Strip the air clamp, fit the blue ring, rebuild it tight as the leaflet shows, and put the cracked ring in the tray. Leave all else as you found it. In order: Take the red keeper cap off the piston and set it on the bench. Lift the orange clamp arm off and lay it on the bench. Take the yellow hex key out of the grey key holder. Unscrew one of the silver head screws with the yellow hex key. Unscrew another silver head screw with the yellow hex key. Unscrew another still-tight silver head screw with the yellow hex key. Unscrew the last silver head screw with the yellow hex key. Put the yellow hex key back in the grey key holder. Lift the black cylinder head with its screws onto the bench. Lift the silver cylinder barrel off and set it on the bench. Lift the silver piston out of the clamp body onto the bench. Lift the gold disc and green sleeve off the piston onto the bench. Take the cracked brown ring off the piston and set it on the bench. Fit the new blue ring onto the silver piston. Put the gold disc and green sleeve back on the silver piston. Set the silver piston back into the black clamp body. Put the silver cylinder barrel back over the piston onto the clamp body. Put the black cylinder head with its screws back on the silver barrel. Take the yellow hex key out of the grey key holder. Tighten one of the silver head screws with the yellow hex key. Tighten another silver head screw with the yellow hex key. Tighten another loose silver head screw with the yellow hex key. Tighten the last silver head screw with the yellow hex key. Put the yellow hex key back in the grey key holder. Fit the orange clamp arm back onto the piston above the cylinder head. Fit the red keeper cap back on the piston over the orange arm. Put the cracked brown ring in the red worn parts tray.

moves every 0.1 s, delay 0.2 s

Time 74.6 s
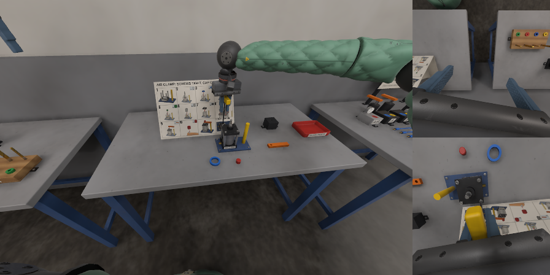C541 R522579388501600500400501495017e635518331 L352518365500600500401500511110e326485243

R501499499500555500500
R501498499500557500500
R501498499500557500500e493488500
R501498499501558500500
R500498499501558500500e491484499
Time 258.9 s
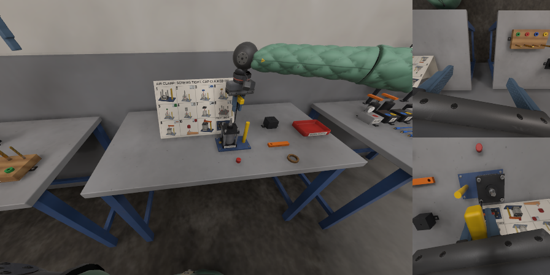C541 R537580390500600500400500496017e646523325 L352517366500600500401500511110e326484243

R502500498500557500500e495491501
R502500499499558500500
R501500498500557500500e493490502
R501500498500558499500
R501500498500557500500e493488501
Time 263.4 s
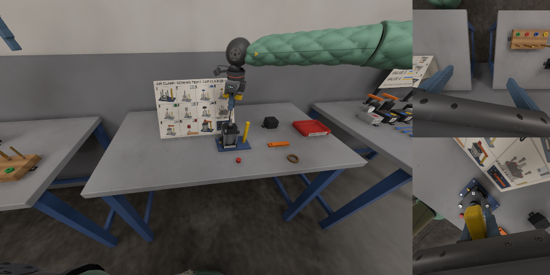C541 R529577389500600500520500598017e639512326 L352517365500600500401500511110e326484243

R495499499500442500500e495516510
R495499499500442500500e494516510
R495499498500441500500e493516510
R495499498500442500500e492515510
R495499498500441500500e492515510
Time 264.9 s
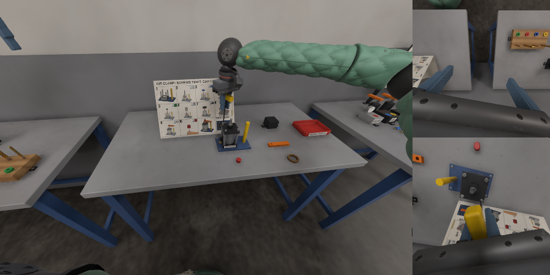C541 R522577388500600500416500446017e636526333 L352516365500600500401500511110e326484243

R500504498
R501505498
hold
R501500499
hold
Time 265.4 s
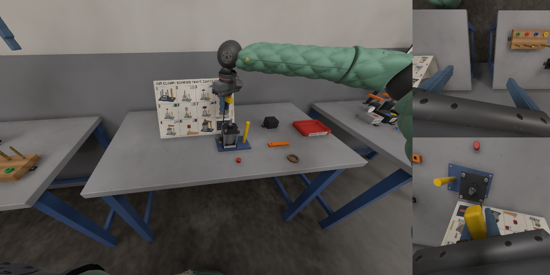C541 R522579388500600500416500446017e636527333 L352517365500600500401500511110e326484243

hold
R501500499500522500500
R502500499500546500500e496493501
R502500499500556500500
R502500498500557500500e496490500
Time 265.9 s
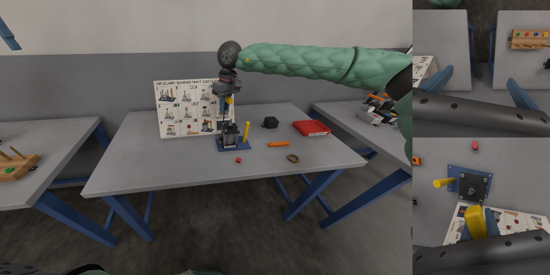C541 R522579388500600500406500465017e636525333 L352517365500600500401500511110e326484243

R502500498500556500500
R502500498500556500500e494490501
R502500498499557500500
R501500498500556500500e493489501
R501500498500558500500
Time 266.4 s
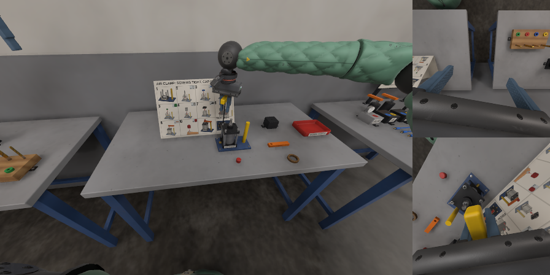C541 R522579388500600500422499563017e636520331 L352517365500600500401500511110e326484243

R501500498500557500500e493488500
R501500498499557500500
R501500498499558500500e492486500
R501500498500556500500
R501500498500556499500
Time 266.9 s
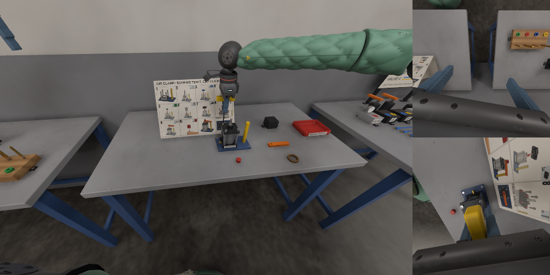C541 R523579388500600500515500599017e635512329 L352516366500600500401500511110e326484243

R501500498500557499500e491486500
R500500498500558500500
R501500498500557500500e490484499
R501500499500557500500
R501500499499557500500e487483500
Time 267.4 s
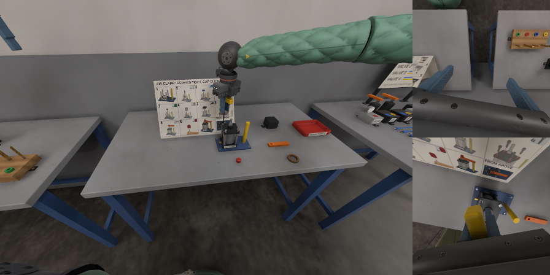C541 R522579388500600501593500537017e632503327 L352517366500600500401500511110e326484243

R500500499499556500500
R500500499500556499500
R500500499500557499500e484481499
R501500499500557500500
R501500499500557500500
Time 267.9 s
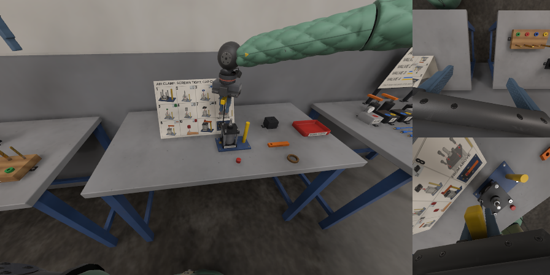C541 R522579388500600500579500439017e628493324 L352517366500600500401500511110e326484243

R501500499500557500500e481479497
R501500499500549500500
R501496498500518499500
R501493498500482499500
R501493498499457500500
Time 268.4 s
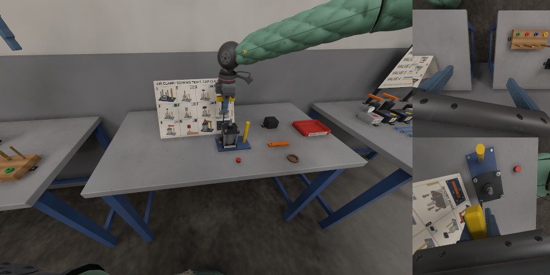C541 R522579388500600501499501400017e622483321 L352517366500600500401500511110e326484243

R502496498499446500500
R502498498500443500500e507525512
R501498498500441500500
R500498498500443500500e505523511
R501499499500441500500
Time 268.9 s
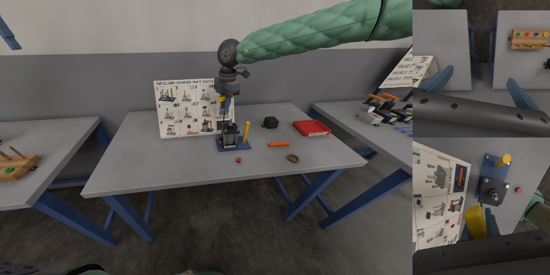C541 R522577387500600500580500440017e628493324 L352516365500600500401500511110e326484243

R502499499500442501500e505523509
R502499499500443501500
R502498499500443500500
R501499499500442500500e501520509
R501499499500442500500
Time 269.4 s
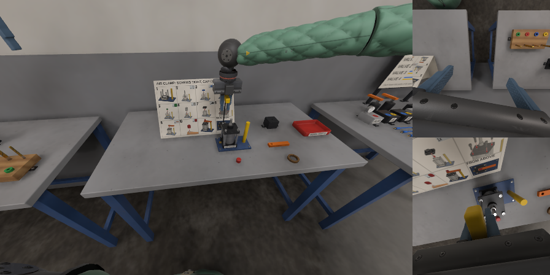C541 R522577387500600500591500541017e633504327 L352516365500600500401500511110e326484243

R501499499500443500500e501519508
R502499499500444500500
R501498499500444501500e500517507
R501499499500444501500
R501499500500445500500
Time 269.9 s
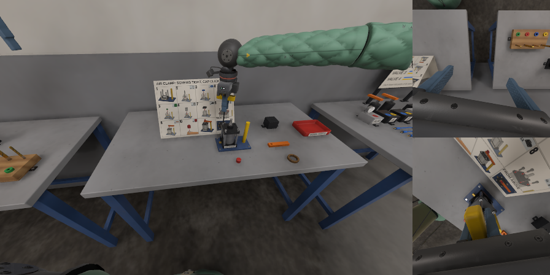C541 R523578388500600500520500598017e635513329 L352517365500600500401500511110e326484243

R500499500500445500500e497515507
R500498499500445500500
R500498499500444500500
R501499499500444500500e497514507
R501499499500445500500
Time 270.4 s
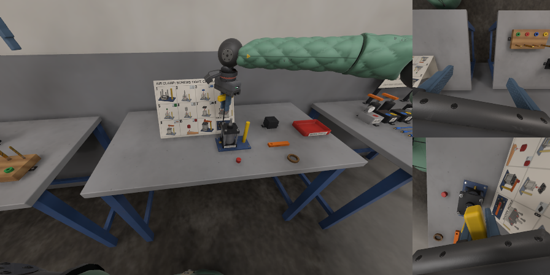C541 R522577388500600500427500568017e636520331 L352516365500600500401500511110e326484243

R500499499501444500500
R500499499500445500500e496513506
R501498498500450500500
R500498498500461500500
R501500499500475500500
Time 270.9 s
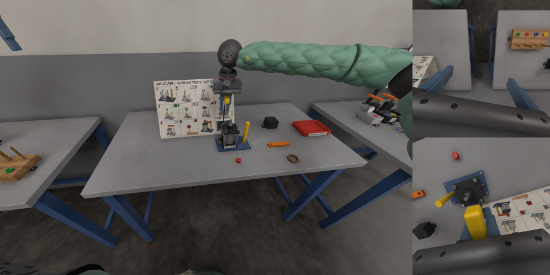C541 R522578388500600500406500467017e636526333 L352517365500600500401500511110e326484243

R501504499500488500500
R501505499
R501503499
hold
hold
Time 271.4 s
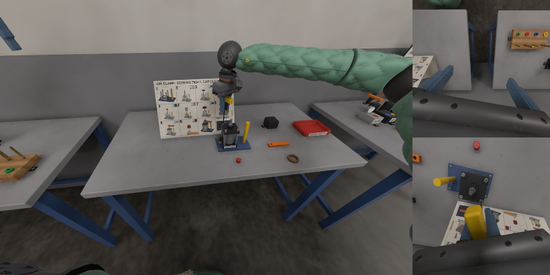C541 R522579388500600500416500446017e636529333 L352517365500600500401500511110e326484243

R501500498500523500500e495495502
R502500499500546500500
R502500499500556500500
R502500499500557500500e495492501
R502500498500556500500
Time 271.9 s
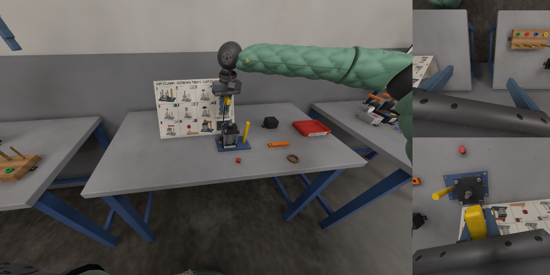C541 R522579388500600500400500495017e636526333 L352517365500600500401500511110e326484243

R502500498500556500500e495489500
R501500498500555500500
R501500498499556500500
R501500498500557500500e494490501
R501500498500555500500
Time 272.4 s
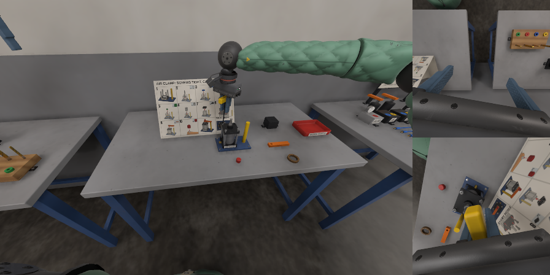C541 R522579388500600500444500583017e636520331 L352517365500600500401500511110e326484243

R501500498500555500500e494488500
R501500498500556500500
R501500498500556500500e492487500
R501500498500555500500
R501500498500556500500e492487500
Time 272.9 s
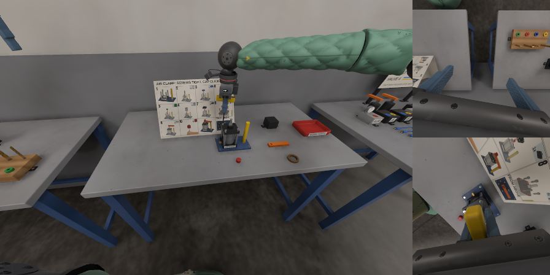C541 R523579388500600500541500591017e635512329 L352517366500600500401500511110e326484243

R501500499500556500500
R501500499500558500500e490485500
R501500499500557500500
R501500499500559500500e488482499
R500500499500558500500
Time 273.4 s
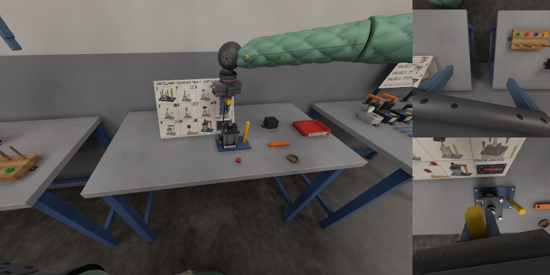C541 R522579388500600500600500510017e632504327 L352517366500600500401500511110e326484243

R500500499500559499500
R501500499500558499500e485481499
R501500499500559500500
R501500499500559500500
R501500499500559500500e482479498
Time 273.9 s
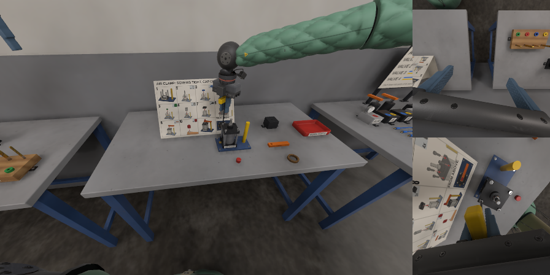C541 R522579388500600500557500418017e628493324 L352517366500600500401500511110e326484243

R501499499500549500500
R501496499500515499500
R501493498500479499500
R502493498500455500500
R502496498500445500500
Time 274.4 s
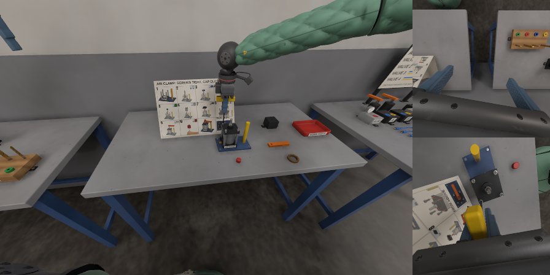C541 R522578388500600500521500402017e625487322 L352517366500600500401500511110e327484243

R502498498500443500500e505524511
R501498498500441500500
R500498499500441500500
R501499499500442500500e503522510
R501499499500443500500
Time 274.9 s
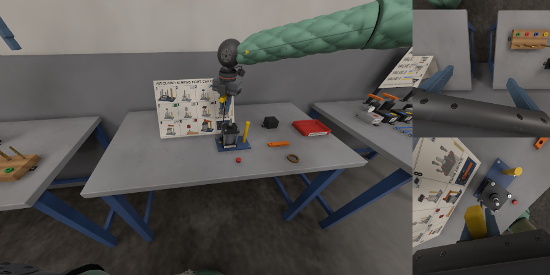C541 R522577388500600500592500461017e631498326 L352516365500600500401500511110e326484243

R502498498500441500500
R502499499500442500500e502521509
R502499499500443500500
R501499499500445500500e500518508
R501499499500445500500
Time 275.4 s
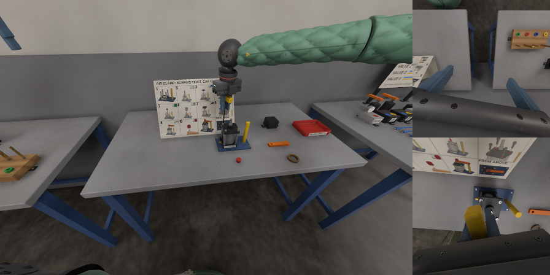C541 R523578388500600500574500568017e634508328 L352517365500600500401500511110e326484243

R501498499500443500500e500517507
R501499499500445500500
R501499499500445500500e498516507
R500499500500445500500
R501498500500444500500e497515507
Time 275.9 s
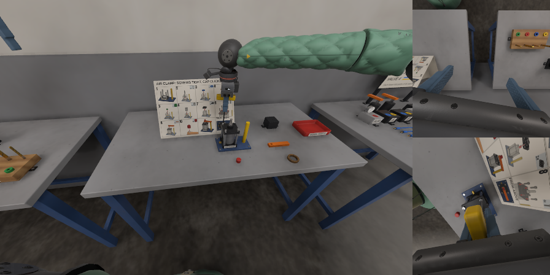C541 R523578388500600500491500600017e635516330 L352517365500600500401500511110e326484243

R501498499500444500500
R501499499500444500500e496514507
R500499499500445500500
R500499499500445500500
R500499499500445500500e496512506
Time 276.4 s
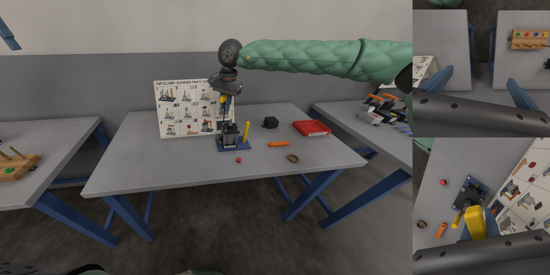C541 R522578388500600500410500543017e636523332 L352516365500600500401500511110e326484243

R501499499500445500500
R500498498500448500500
R501498498500461500500
R501500499500476499500
R501504499500489500500
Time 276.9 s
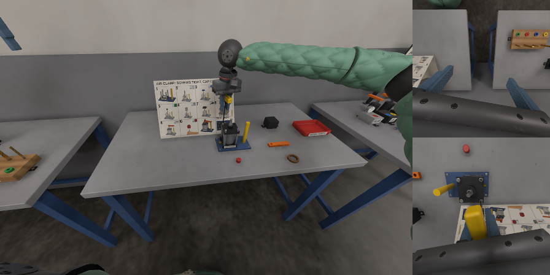C541 R522578388500600500412500452017e636528333 L352517365500600500401500511110e326484243

R500506499500496500500
hold
hold
hold
R502500498500523500500e497495501
R502500498500546500500
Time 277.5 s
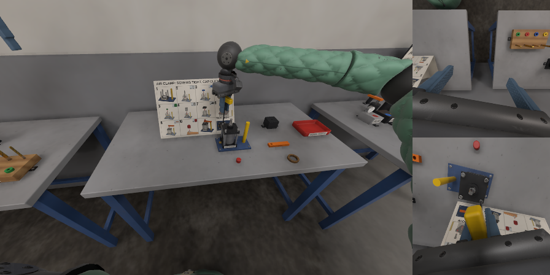C541 R522579388500600500416500446017e636530334 L352517365500600500401500511110e326484243

R502500498500555500500
R502500499499555500500e495491501
R502500499499557500500
R502500498500557500500
R501500498500556499500e495491501
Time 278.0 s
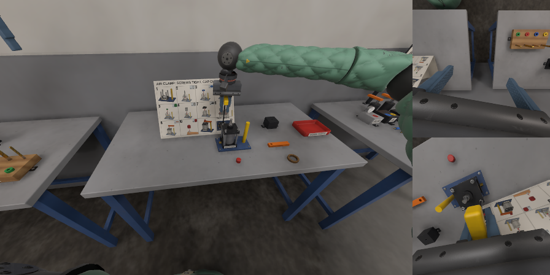C541 R522580388500600500403500525017e636524332 L352517365500600500401500511110e326484243

R501500498500556500500
R501500498500556500500e495489500
R501500498500555500500
R501500498500556500500e494489500
R501500498500556500500
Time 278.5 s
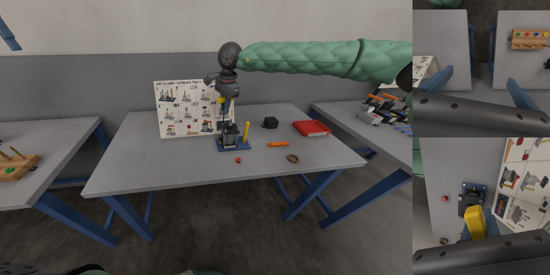C541 R522580388500600500471500596017e636518331 L352517365500600500401500511110e326484243

R501500498500555500500e493487500
R501500498500557500500
R501500498500557500500
R501500499500556500500e491488501
R501500499500555500500
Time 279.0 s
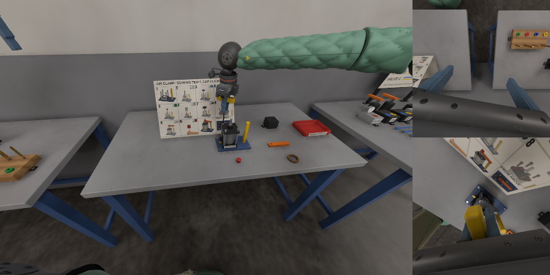C541 R523580388500600500568500574017e635511329 L352517366500600500401500511110e326484243

R500500499500555499500e490485500
R500500499500557500500
R501500499500559500500e489483499
R501500499500559500500
R501500499500557499500
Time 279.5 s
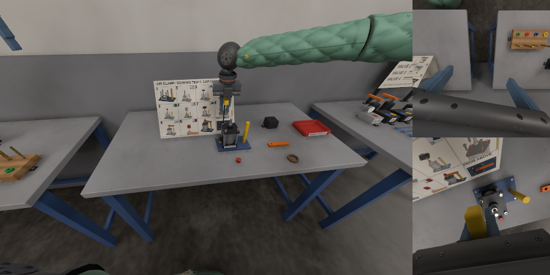C541 R522580388500600500598500479017e632502327 L352517366500600500401500511110e326484243

R501500499500557499500e486482499
R501500499500559499500
R501500499500559500500
R501499499500552499500e484481498
R501496499500519499500
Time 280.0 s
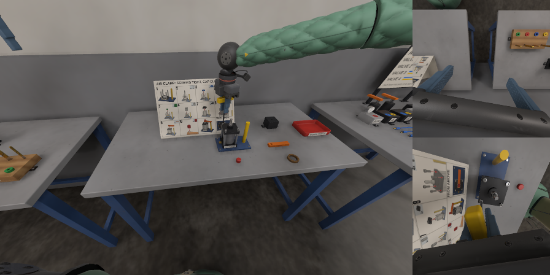C541 R522580388500600500529500404017e627491324 L352517366500600500401500511110e326484243

R501493498500483499500
R502493498500457500500
R502496498500446501500e507522510
R502498498500443500500e505523511
R501498499500442500500
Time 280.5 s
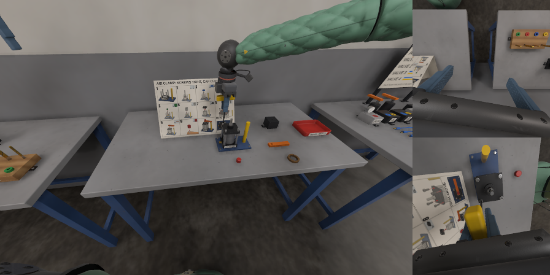C541 R522578388500600500548500412017e629494324 L352517365500600500401500511110e326484243

R500499498500442500500e503523510
R501498499500440500500
R501498499500440500500
R502499499500442500500e503520508
R502499498500442500500
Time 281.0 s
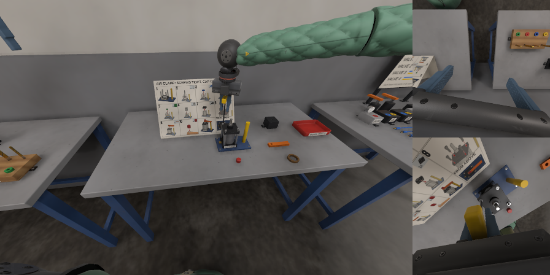C541 R522578388501600500599499489017e633504327 L352517365500600500401500511110e326484243

R501498499500443501500
R501499499500445500500e499518508
R501499499500445500500
R501499499500445500500e499516507
R501499500500445500500
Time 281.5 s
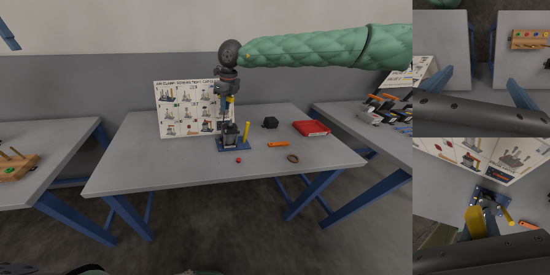C541 R523578388500600500559500581017e635513329 L352517365500600500401500511110e326484243

R501498499500444500500e498516507
R501499499500445500500
R501498499500444500500e498515506
R501499499500444500500
R500498499500444500500e497513506
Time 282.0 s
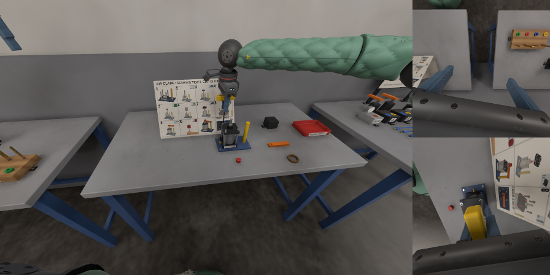C541 R523578388500600500463500593017e636520331 L352517365500600500401500511110e326484243

R500499499500444500500
R500498499500445500500
R501499499500444500500e496513506
R501499499500444500500
R501499499500447500500
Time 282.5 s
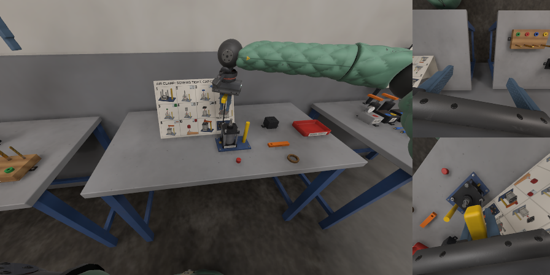C541 R522578388500600500401500517017e636527333 L352517365500600500401500511110e326484243

R501499499500460500500e495508505
R500500499500473500500
R500503498500487500500
R501506498
hold
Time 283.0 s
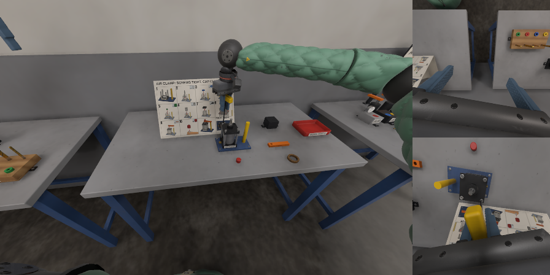C541 R522578388500600500415500447017e636530334 L352517365500600500401500511110e326484243

hold
R501500499500523500500
R502500499500546499500
R502500499500555500500e495491501
R502500499500556500500
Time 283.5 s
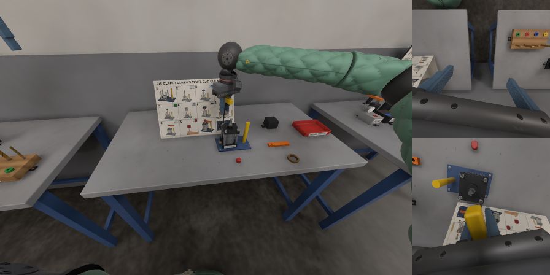C541 R522580388500600500406500465017e636529333 L352517365500600500401500511110e326484243

R502500498500557500500
R502500498500557500500e495491501
R502500498500555500500
R501500498499557500500
R501500498499556500500e494490501
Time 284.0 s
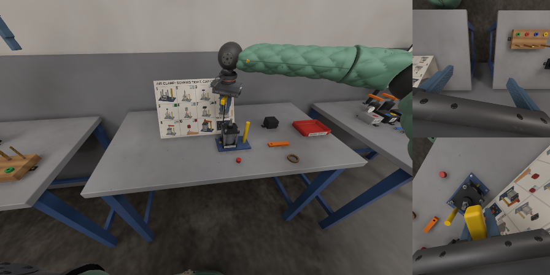C541 R523580388500600501428499569017e637524332 L352517365500600500401500511110e326484243

R501500498500557500500
R501500498500557500500
R501500498500556500500e493489501
R501500499500555500500
R501500499500555500500
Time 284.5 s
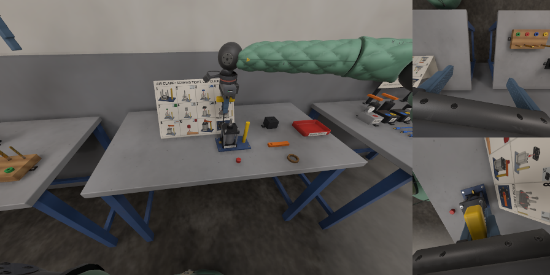C541 R523580388500600500523500597017e636517330 L352517366500600500401500511110e326484243

R501500499500557500500e492489501
R501500498500555500500
R500500498500555499500e491485500
R500500499500556499500
R500500499500557500500e490485500
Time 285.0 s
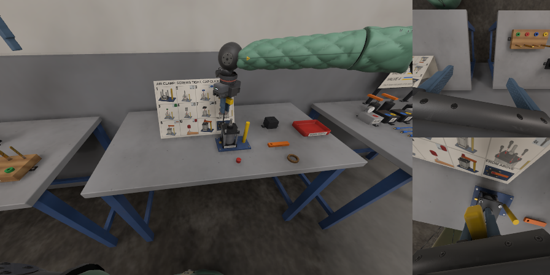C541 R522580388500600500595500532017e634510329 L352517366500600500401500511110e326484243

R501500499500557500500
R501500499500558500500e489484499
R501500499500559500500
R501500499500559499500
R501500499500558499500e485481500
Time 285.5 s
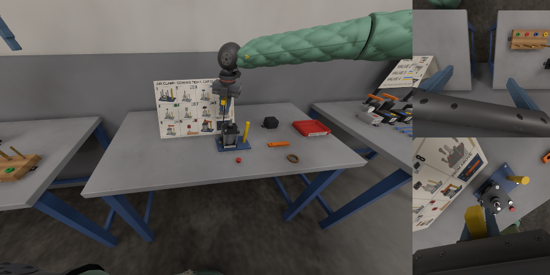C541 R522580388499600500581501441017e631500326 L352516366500600500401500511110e326484243

R501500499500557499500
R501499499500551500500
R501496499500520500500
R501493499500483499500e497505505
R501493498500457499500e501514508
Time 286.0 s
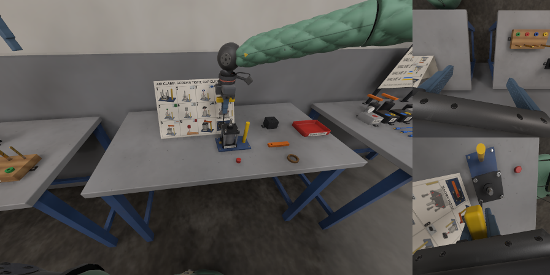C541 R522580388500600501497501400017e628492324 L352517366500600500401500511110e326484243

R502495498500447500500e504520509
R502498498500442500500e505524510
R501499498500442500500
R501499498500442500500
R501498499500442500500e502521509
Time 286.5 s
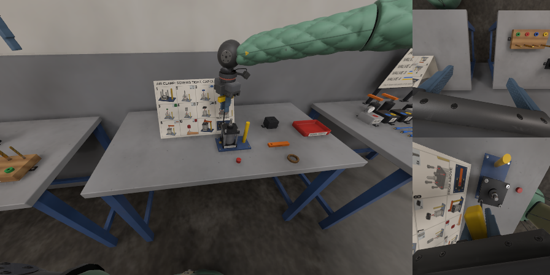C541 R522578388500600500573500431017e631500326 L352517365500600500401500511110e326484243

R502499499500441500500
R501498499500444500500e501518508
R501499499500444500500
R501499499500445500500
R502499499500444500500e499517507
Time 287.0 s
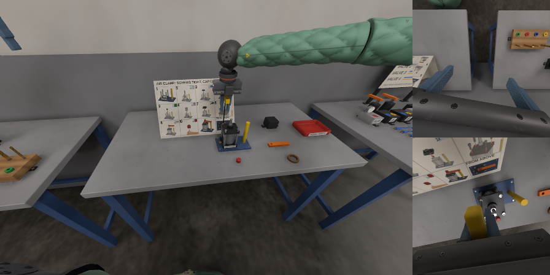C541 R522578388500600500592500539017e634510329 L352517365500600500401500511110e326484243

R502498499500444500500
R501498499500444500500
R500499499500444500500e498516507
R501499500500445500500
R501498500500445500500
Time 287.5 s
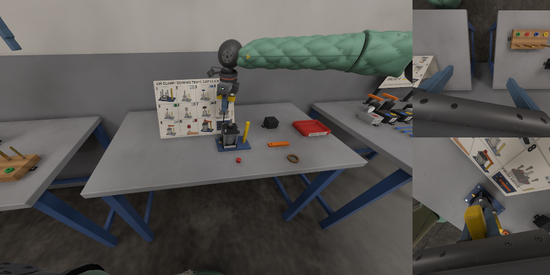C541 R523578388500600500524500597017e636517331 L352517365500600500401500511110e326484243

R501499499500444500500e497516507
R501499499500443500500
R500499499500444500500e496512506
R500499499500445500500
R501498499500445500500
